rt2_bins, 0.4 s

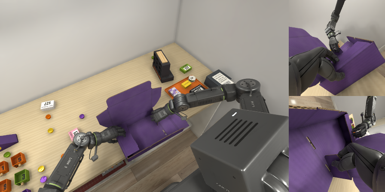R 476 -119 36, 43 1 -90, 0 100 1, 0, tips 16 35 103, 18 45 106, 5 43 105, -10 41 101, -23 39 91. L 471 111 69, -2 -43 -90, 3 90 -43, 39, tips 13 -15 104, 18 -65 105, 4 -68 106, -10 -63 102, -23 -65 92. Base. Camera 102 183 865, 53 -32 -79, -54 -84 -2

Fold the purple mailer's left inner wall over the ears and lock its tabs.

0 128 128 128 128 128 128 255 128 128 128 128 128 128 128 128 128 128 127 128 128 128 128 128 129 117 168 126 128 201 128 123 127 128 130 128 128 128 127 128 130 128 128 130 128 128 128 128
